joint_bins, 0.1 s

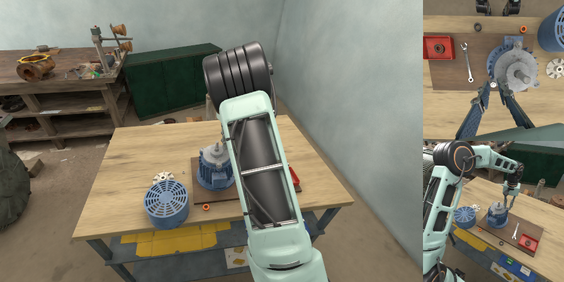R joints -15 42 -26 79 19 63 -31, 606 -17 176, -1 0 -100, -30 95 0, 22. Torso joints 384. Base. Head -7 40. Camera 4 125 709, 76 -9 -65, -11 -99 0

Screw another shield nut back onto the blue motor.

134 126 138 128 120 128 92 41 128 128 128 128 128 128
